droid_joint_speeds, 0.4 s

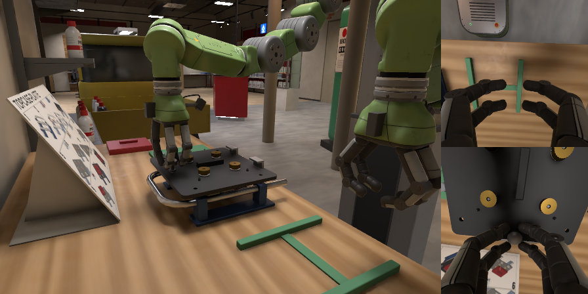R joints -15 42 15 43 137 123 54, 642 -50 98, 0 0 -100, -14 99 0, 13, tips 19 -15 147, 18 15 147, -18 14 147, -18 -14 146. L joints 18 -19 58 78 70 -159 -37, 433 311 112, 0 0 -100, -1 100 0, 24, tips 18 20 131, 18 -20 131, -18 -20 131, -18 20 130. Torso joints 801. Base. Camera 818 536 302, -44 -85 -28, -89 46 0

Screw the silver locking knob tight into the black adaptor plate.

[0.00, -0.07, 0.21, -0.19, 0.05, -0.07, -2.10, 0.89, 0.000, 0.000, 0.000, 0.000, 0.000, 0.000, 0.000, 0.000, 0.000, 0.000, 0.000, 0.000, 0.00, 0.00, 0.00, 0.00, 0.00, 0.00, 0.00, 0.81, 0.000, 0.000, 0.000, 0.000, 0.000, 0.000, 0.000, 0.000, 0.000, 0.000, 0.000, 0.000, 0.000, 0.000, 0.000, 0.000]
